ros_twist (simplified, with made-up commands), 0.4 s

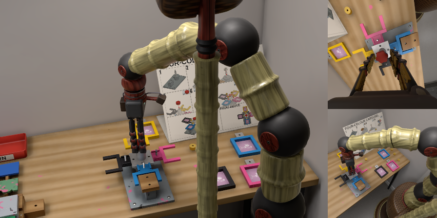R 449 324 136, 1 -1 -100, -98 19 -1, 50. Camera -799 341 1059, 84 -7 -54, -11 -99 -5

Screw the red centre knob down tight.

twist: {linear: {x: 0.001, y: 0.002, z: 0.000}, angular: {x: -0.02, y: 0.00, z: 2.18}}
gripper: {position: 0.050}
